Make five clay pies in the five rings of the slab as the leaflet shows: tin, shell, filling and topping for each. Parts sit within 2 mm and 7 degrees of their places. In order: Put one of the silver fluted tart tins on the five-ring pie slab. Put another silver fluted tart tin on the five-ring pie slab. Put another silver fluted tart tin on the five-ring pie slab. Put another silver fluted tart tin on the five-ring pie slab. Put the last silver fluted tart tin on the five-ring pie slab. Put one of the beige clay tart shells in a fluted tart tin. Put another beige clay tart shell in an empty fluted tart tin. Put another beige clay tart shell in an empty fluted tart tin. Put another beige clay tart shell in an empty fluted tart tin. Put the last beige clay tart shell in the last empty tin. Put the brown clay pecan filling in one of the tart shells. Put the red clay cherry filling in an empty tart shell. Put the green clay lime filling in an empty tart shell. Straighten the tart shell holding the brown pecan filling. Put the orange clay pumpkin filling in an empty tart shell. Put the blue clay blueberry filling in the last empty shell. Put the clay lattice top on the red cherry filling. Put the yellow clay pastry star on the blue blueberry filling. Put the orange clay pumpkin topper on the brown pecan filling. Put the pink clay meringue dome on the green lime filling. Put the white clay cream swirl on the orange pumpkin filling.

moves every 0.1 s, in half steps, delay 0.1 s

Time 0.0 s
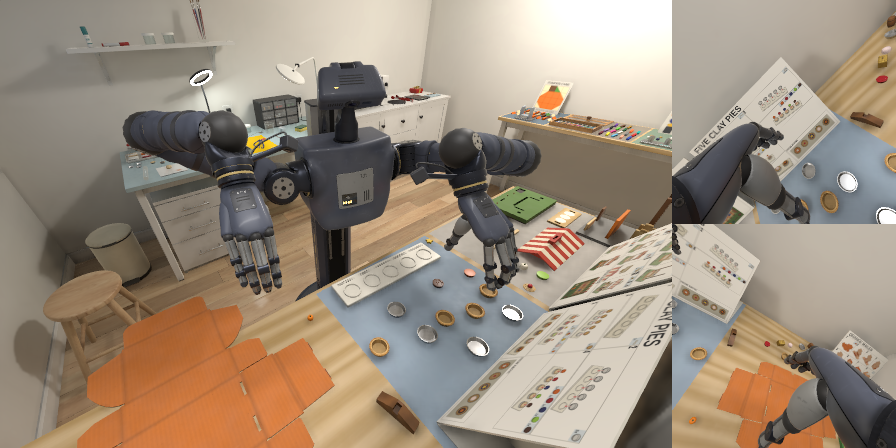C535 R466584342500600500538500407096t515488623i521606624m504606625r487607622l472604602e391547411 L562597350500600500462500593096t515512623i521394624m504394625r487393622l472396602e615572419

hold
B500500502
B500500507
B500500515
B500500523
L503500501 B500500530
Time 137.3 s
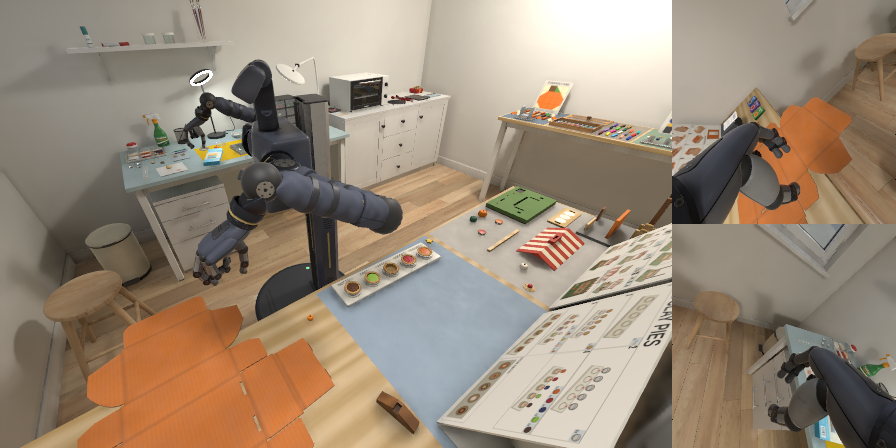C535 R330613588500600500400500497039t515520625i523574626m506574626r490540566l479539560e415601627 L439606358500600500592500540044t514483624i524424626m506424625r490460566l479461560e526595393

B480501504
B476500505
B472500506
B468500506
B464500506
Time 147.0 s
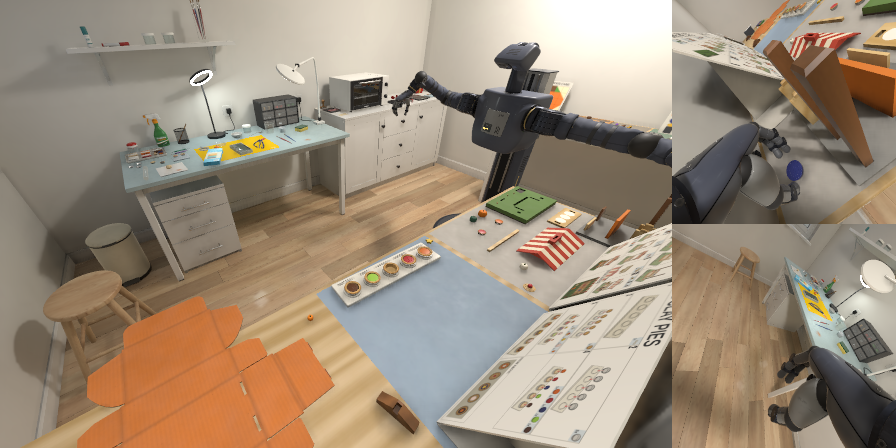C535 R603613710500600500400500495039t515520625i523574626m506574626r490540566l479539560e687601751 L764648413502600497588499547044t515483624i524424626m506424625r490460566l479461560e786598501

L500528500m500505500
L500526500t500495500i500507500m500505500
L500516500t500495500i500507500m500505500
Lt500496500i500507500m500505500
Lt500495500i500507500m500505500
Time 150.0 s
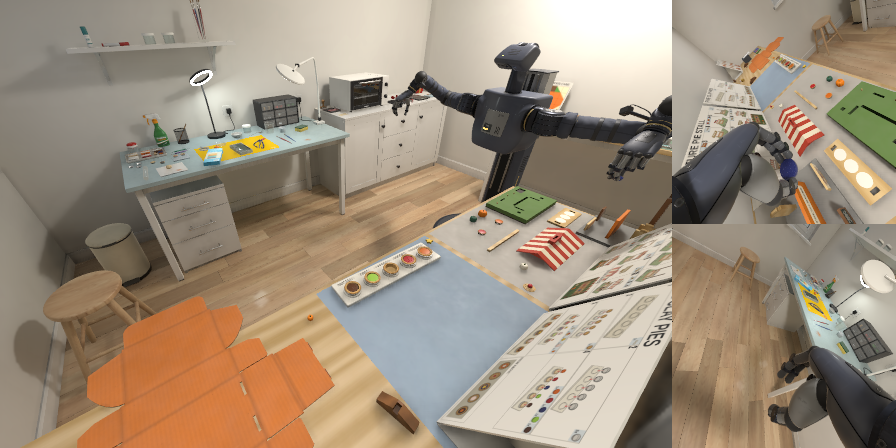C535 R603613710500600500400500495039t515520625i523574626m506574626r490540566l479539560e687601751 L721604456502600498589500545026t514475624i524436626m506434625r490459560l478460555e797592511

L416532561e488502485
L417534558503500501500
L416534556503502501500
L416536556503502501500
L414534557
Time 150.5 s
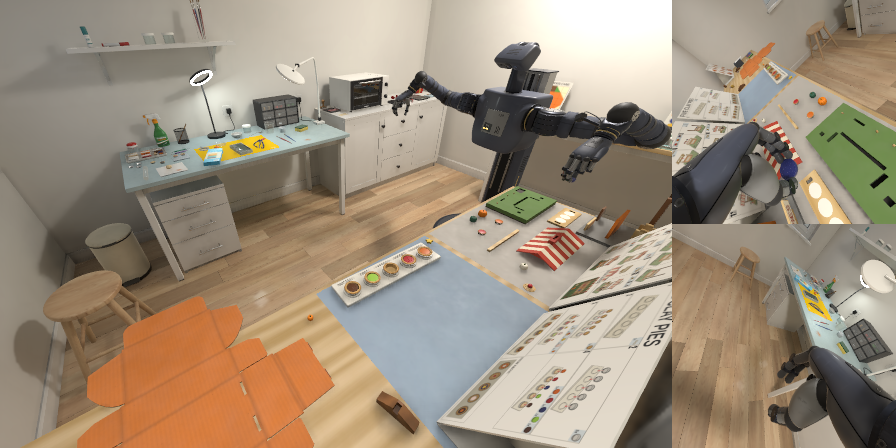C535 R603613710500600500400500495039t515520625i523574626m506574626r490540566l479539560e687601751 L699613472501600499590500544026t514475624i524436626m506434625r490459560l478460555e793591507

L414534555
L414534555500502500500
L413534553
L415532552
L424526547501502502500
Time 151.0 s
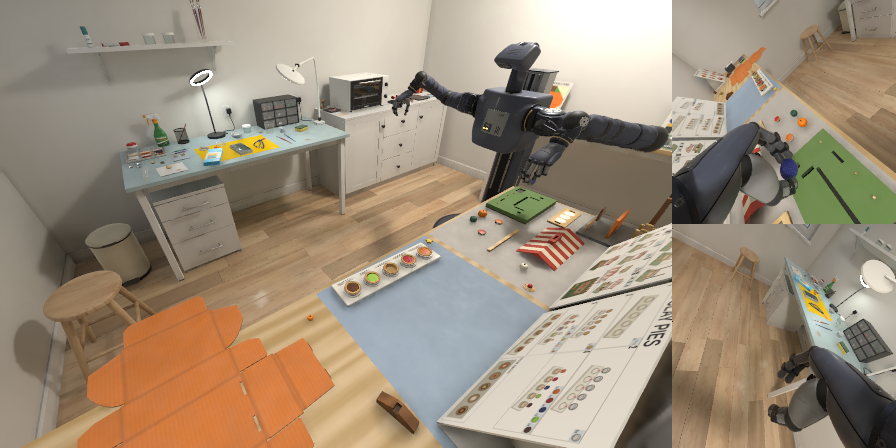C535 R603613710500600500400500495039t515520625i523574626m506574626r490540566l479539560e687601751 L674623488501600500590499543026t514475624i524436626m506434625r490459560l478460555e775590494

L435518539
L453512528
L468508518
L484504510
hold
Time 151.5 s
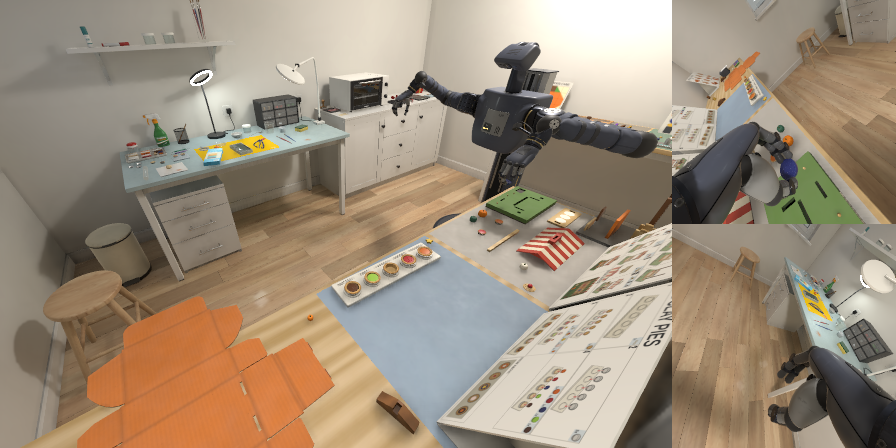C535 R603613710500600500400500495039t515520625i523574626m506574626r490540566l479539560e687601751 L663626495500600500591500542026t514475624i524436626m506434625r490459560l478460555e764592489

hold
L500500500
hold
B509500501
B524500502
B539500504
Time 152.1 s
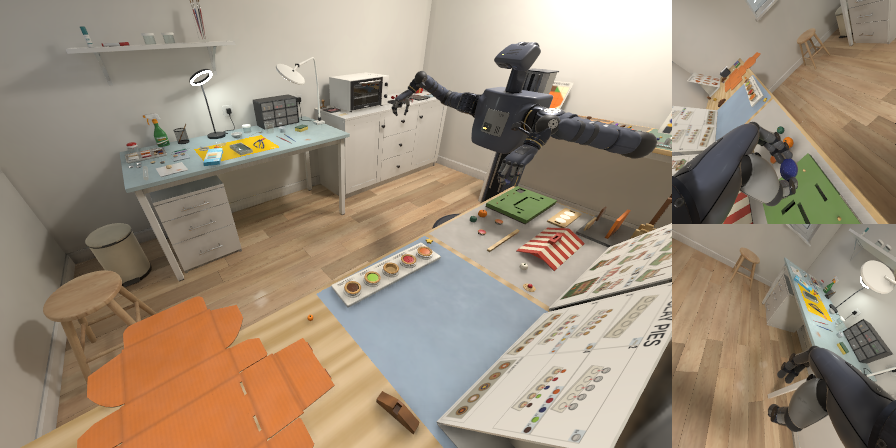C535 R601613709500600500400500495039t515520625i523574626m506574626r490540566l479539560e686601750 L662625495499600500591501542026t514475624i524436626m506434625r490459560l478460555e762592488

B549500505
B554500506
B552500506
B543500506
B530500504
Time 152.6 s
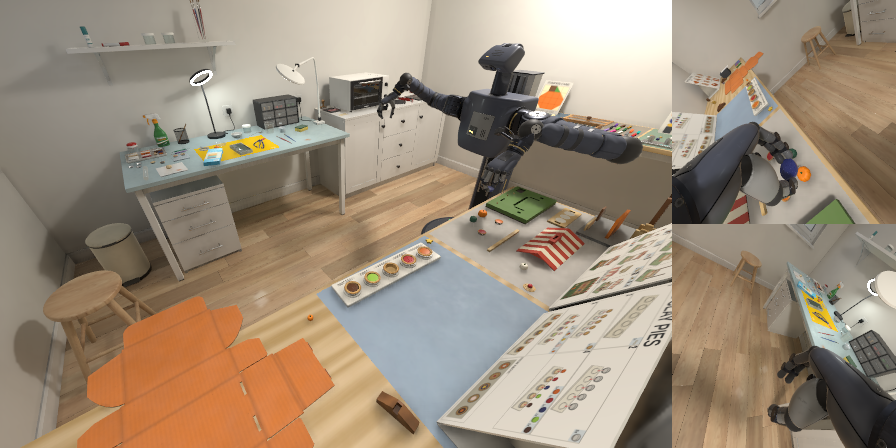C535 R575614695500600500400500493039t515520625i523574626m506574626r490540566l479539560e662601739 L639626482500600500590500544026t514475624i524436626m506434625r490459560l478460555e742592478

B514500502
hold
B500500499
B501500499
B503500499
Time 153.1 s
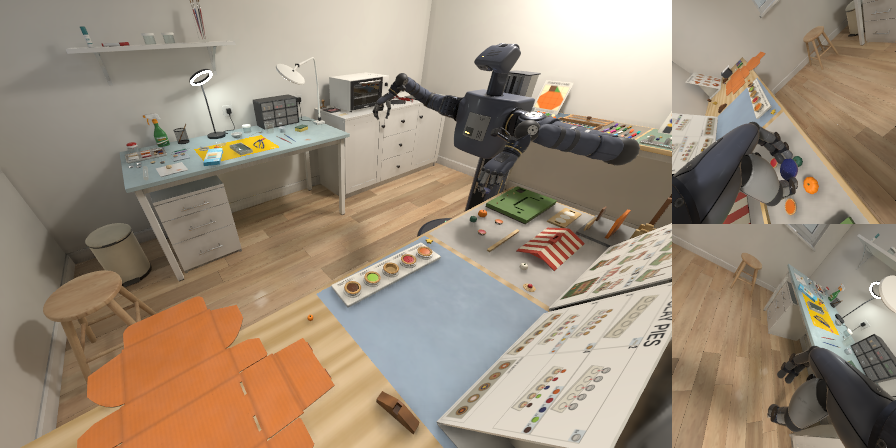C535 R570613693500600500400500493039t515520625i523574626m506574626r490540566l479539560e653601735 L636626480500600500590500544026t514475624i524436626m506434625r490459560l478460555e736592475

B504500500
B505500500
B506500501
B507500501
B508500501
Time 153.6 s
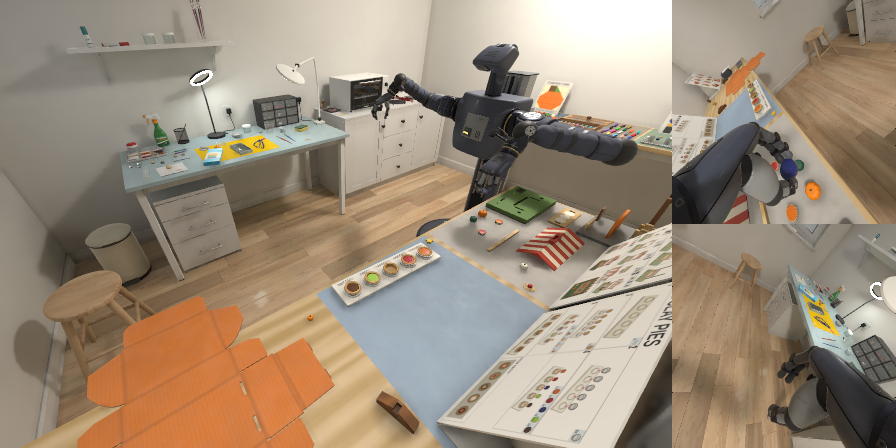C535 R568613691500600500400500492039t515520625i523574626m506574626r490540566l479539560e651601734 L633626478500600500590500544026t514475624i524436626m506434625r490459560l478460555e734592474

B508500501
B508500501
B509500501
B510500501
B511500501
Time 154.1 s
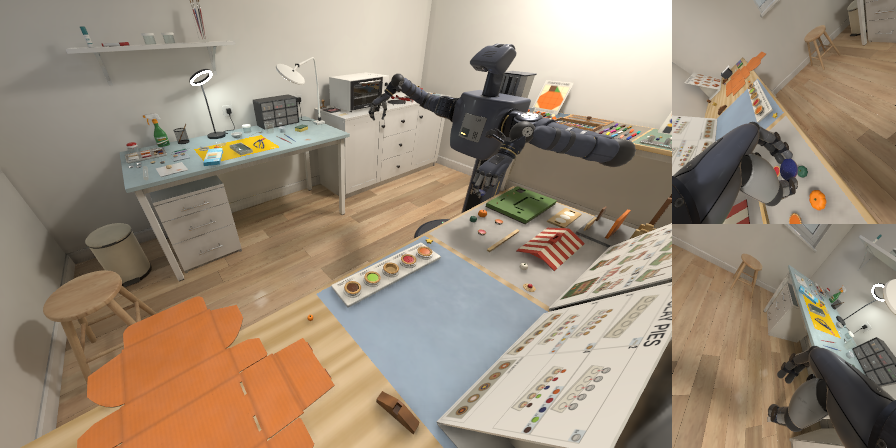C535 R563613689500600500400500492039t515520625i523574626m506574626r490540566l479539560e647601732 L630626476500600500589500545026t514475624i524436626m506434625r490459560l478460555e730592472

B511500501
B511500501
B510500501
B511500501
B511500501
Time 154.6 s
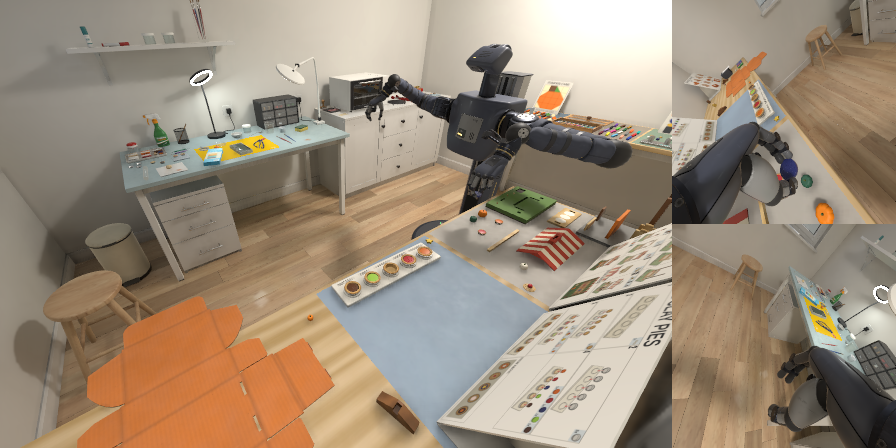C535 R558613686500600500400500492039t515520625i523574626m506574626r490540566l479539560e642601729 L625626473500600500589500545026t514475624i524436626m506434625r490459560l478460555e726592470

B511500502
B511500502
B511500501
B510500501
B509500501
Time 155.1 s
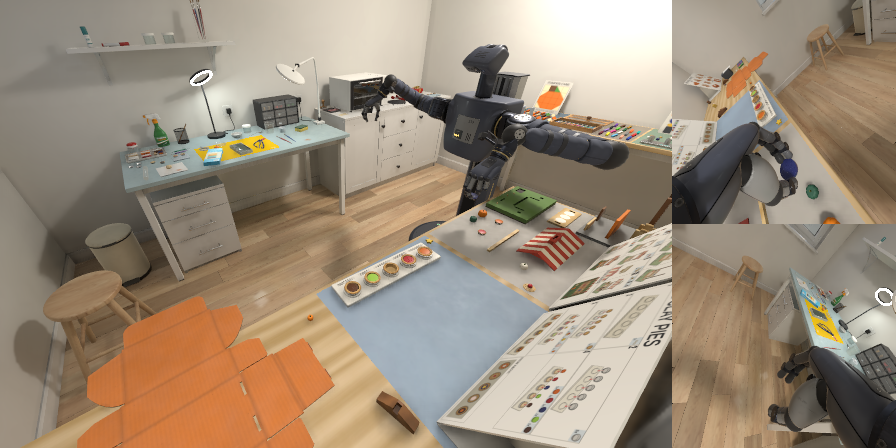C535 R552613682500600500400500491039t515520625i523574626m506574626r490540566l479539560e636601726 L620626470500600500589500545026t514475624i524436626m506434625r490459560l478460555e721592467

B509500501
B509500501
B508500501
B507500500
B507500500
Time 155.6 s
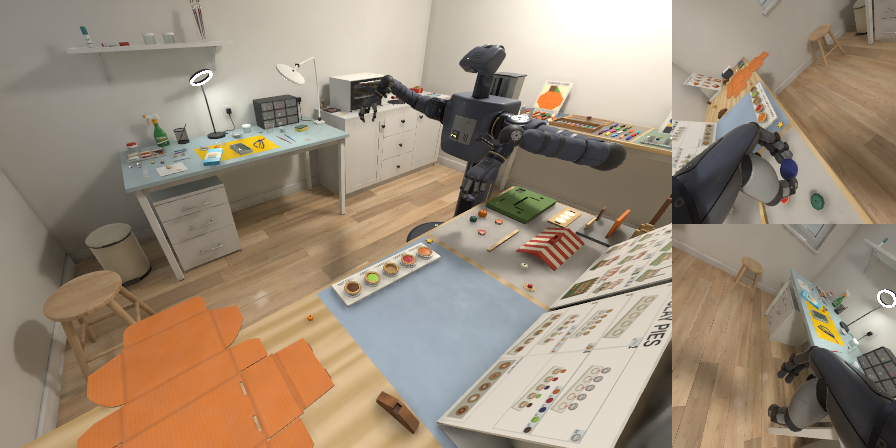C535 R548613680500600500400500491039t515520625i523574626m506574626r490540566l479539560e631601724 L617626468500600500589500546026t514475624i524436626m506434625r490459560l478460555e717592465

B506500500
B505500501
B504500501
B503500500
hold
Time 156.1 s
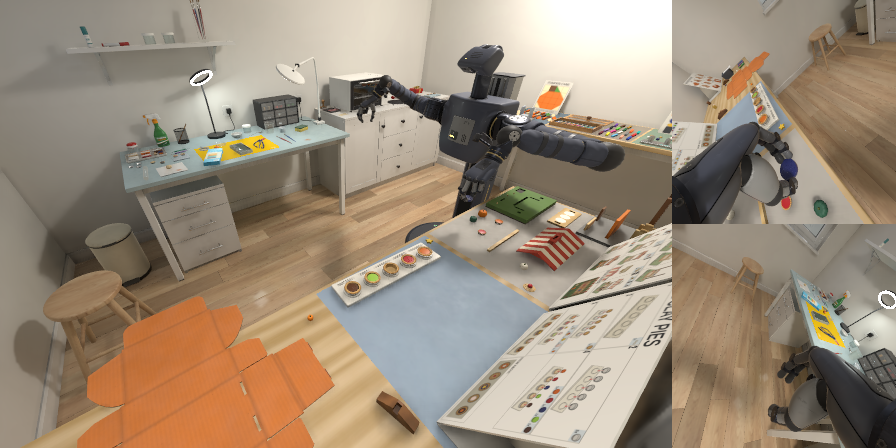C535 R545613678500600500400500491039t515520625i523574626m506574626r490540566l479539560e628601723 L615626467500600500589500546026t514475624i524436626m506434625r490459560l478460555e715592464

B501500500
hold
hold
hold
hold
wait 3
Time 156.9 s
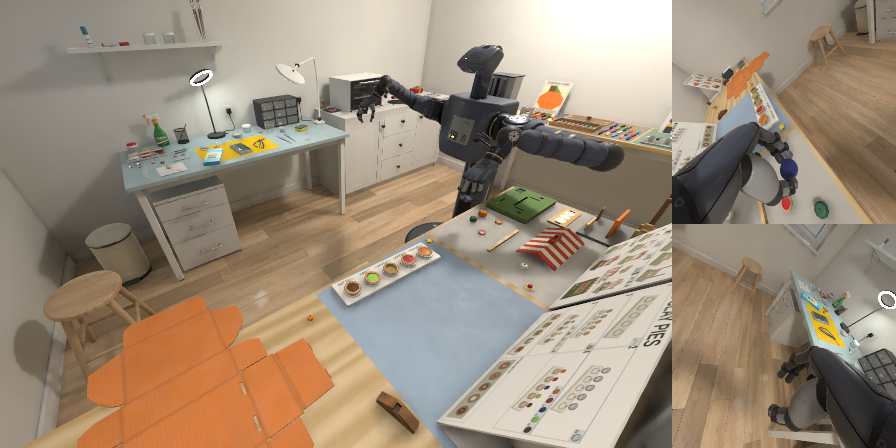C535 R545613678500600500400500491039t515520625i523574626m506574626r490540566l479539560e628601722 L614626467500600500589500546026t514475624i524436626m506434625r490459560l478460555e715592464

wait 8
Lt502494499i500504499m500502499
hold
hold
hold
B500500496
B500500484
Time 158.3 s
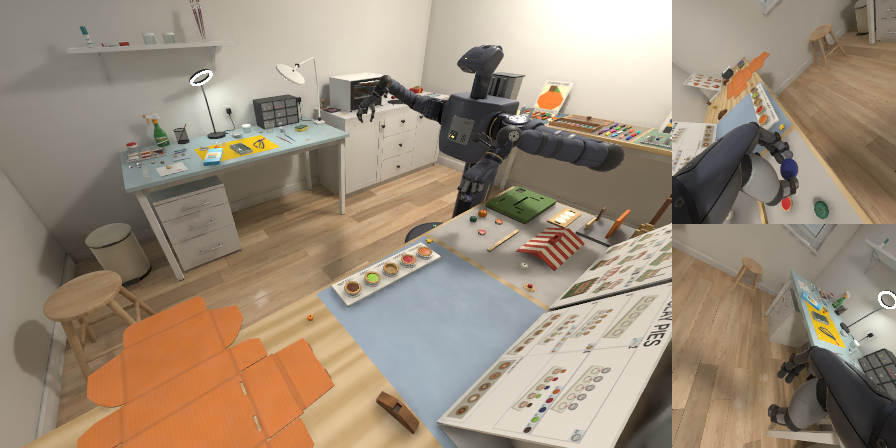C535 R545613678500600500400500491039t515520625i523574626m506574626r490540566l479539560e628601722 L614626467500600500589500546026t515476624i524436626m506434625r490459560l478460555e715592464

B500500465
R501500504 L497500503 B500500449
B500500440
R501500504 B501500437
B500500445
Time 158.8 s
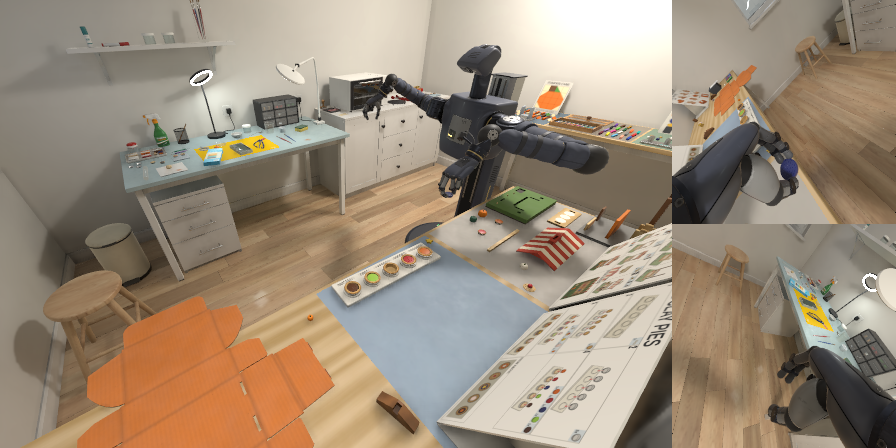C535 R557613695500600500400500504039t515520625i523574626m506574626r490540566l479539560e645601727 L597626476500600500594500534026t515476624i524436626m506434625r490459560l478460555e696592459

B500500460
Lt500494499 B500500479
R499500496 L501498497 B501500495
L502500495 B504500502
B509500505
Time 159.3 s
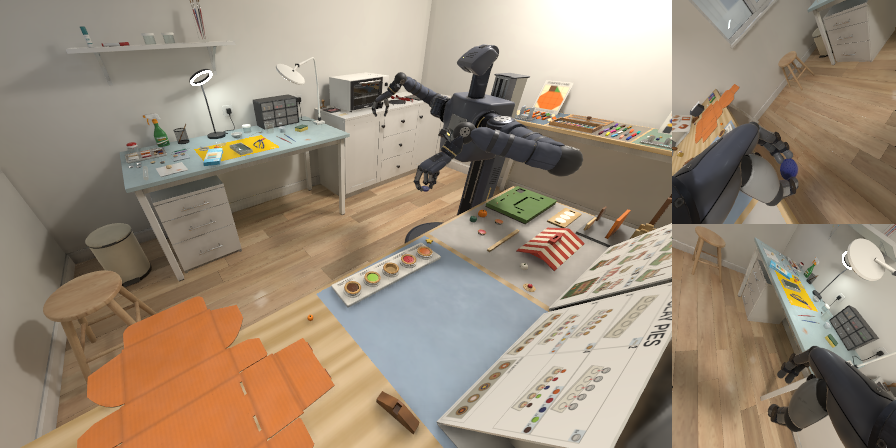C535 R570613709500600500401500517039t515520625i523574626m506574626r490540566l479539560e661601730 L582626487500600500598500522026t515476624i524436626m506434625r490459560l478460555e678592457

B513500506
B518500507
B523500508
B527500510
R497500499 B531500512
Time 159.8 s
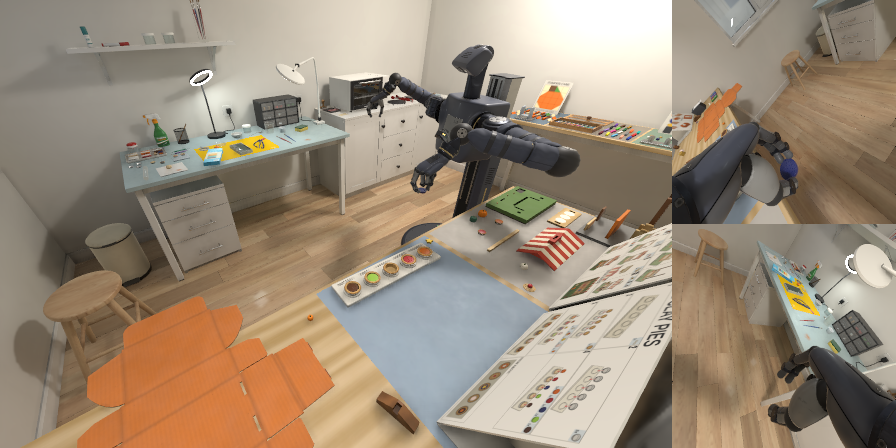C535 R560613705500600500401500515039t515520625i523574626m506574626r490540566l479539560e651601728 L577626483500600500597500524026t515476624i524436626m506434625r490459560l478460555e674592456

L498500501 B535501513
B539501514
B543501515
B547501515
B551501517
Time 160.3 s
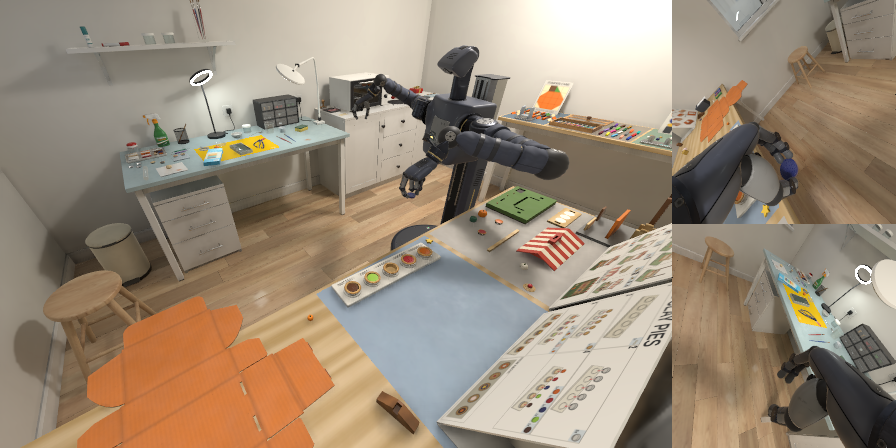C535 R536613694500600500400500510039t515520625i523574626m506574626r490540566l479539560e626601722 L564626473500600500596500528026t515476624i524436626m506434625r490459560l478460555e662592451

B554501518
B557501520
R499500498 B560501521
B563501522
B566501523
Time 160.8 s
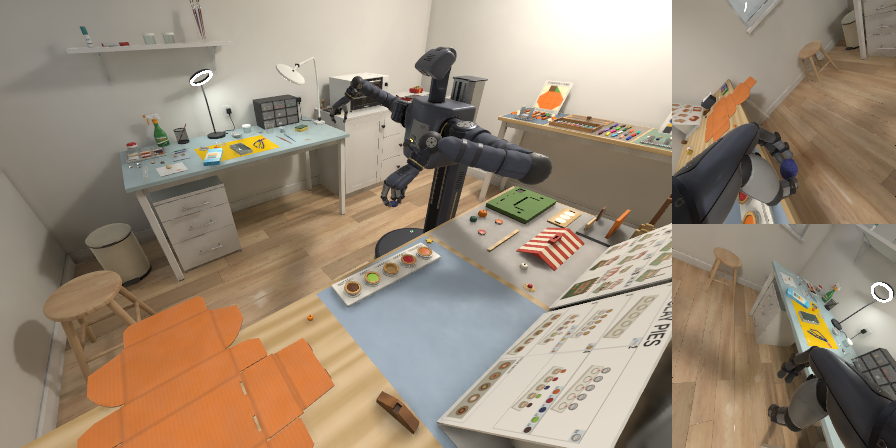C535 R501613677500600500400500503039t515520625i523574626m506574626r490540566l479539560e589601711 L545626459500600500594500535026t515476624i524436626m506434625r490459560l478460555e644592444

B568501524
B570502525
L502500499 B572502526
B573502525
B574502524
